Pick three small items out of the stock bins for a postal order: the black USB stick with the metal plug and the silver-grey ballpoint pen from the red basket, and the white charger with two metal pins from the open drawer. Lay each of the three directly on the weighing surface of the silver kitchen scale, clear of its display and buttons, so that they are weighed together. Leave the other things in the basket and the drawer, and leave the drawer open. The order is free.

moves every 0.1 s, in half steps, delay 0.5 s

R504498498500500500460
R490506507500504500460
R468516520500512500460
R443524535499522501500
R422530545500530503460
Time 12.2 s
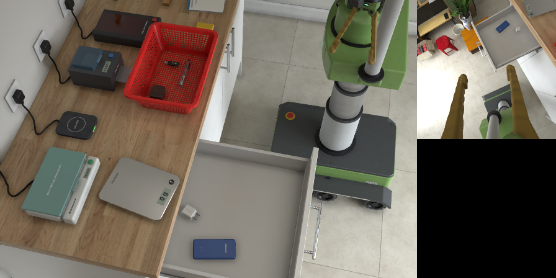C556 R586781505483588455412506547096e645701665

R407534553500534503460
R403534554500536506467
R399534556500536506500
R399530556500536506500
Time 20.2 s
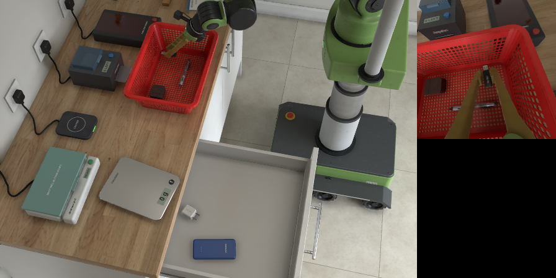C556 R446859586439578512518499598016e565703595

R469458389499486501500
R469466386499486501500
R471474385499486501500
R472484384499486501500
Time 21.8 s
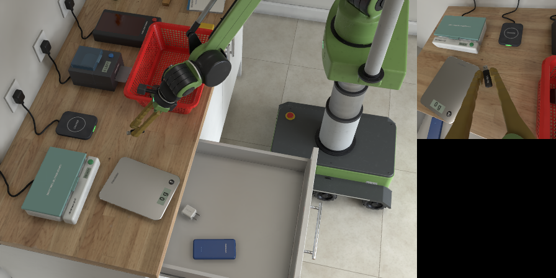C556 R424845491438578488481500598016e561716562

R498526476
R501512487500498500500
hold
hold
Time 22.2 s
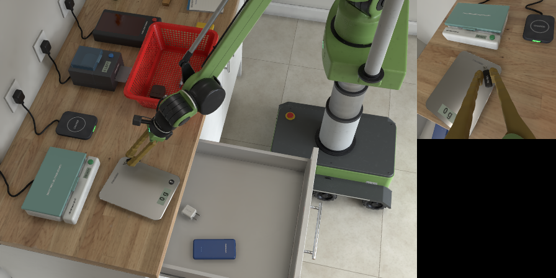C556 R421858469439578485475499597016e554728550

hold
hold
R501500501
R501504501
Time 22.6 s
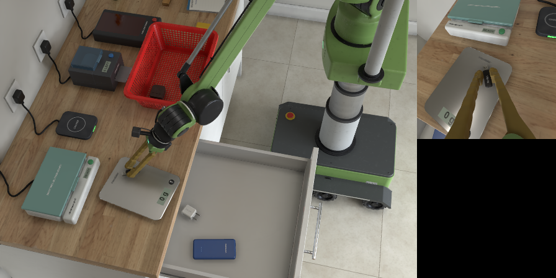C556 R420864464439578483473500596016e551734546

R503508500
R503508500
R503508500
R503508500
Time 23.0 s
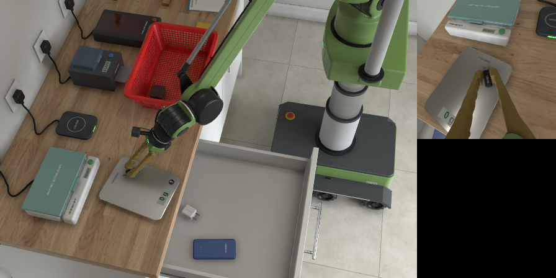C556 R420864464439578483473500596016e551734546

R503498500
hold
hold
hold
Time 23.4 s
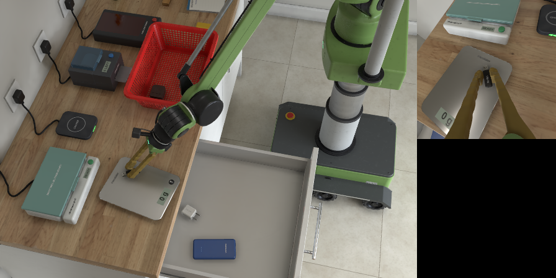C556 R420866465439578483473500596016e551735545

R501498499
hold
R501498499500500500538
hold
